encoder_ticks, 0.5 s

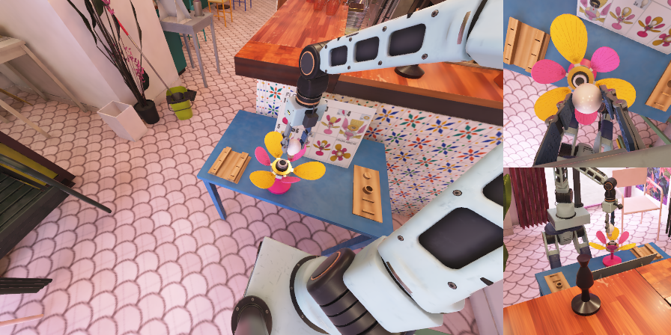R joints 31 25 67 111 -27 61 -169, 418 167 279, 1 0 -100, 60 -80 0, 54. Torso joints 347. Base. Camera -13 161 731, 53 20 -83, 36 -93 0
2402,2331,2807,3315,1746,2739,120,54,347,0,0,2048

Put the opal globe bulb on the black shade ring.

2367,2416,2824,3332,1656,2719,209,47,346,0,0,2048
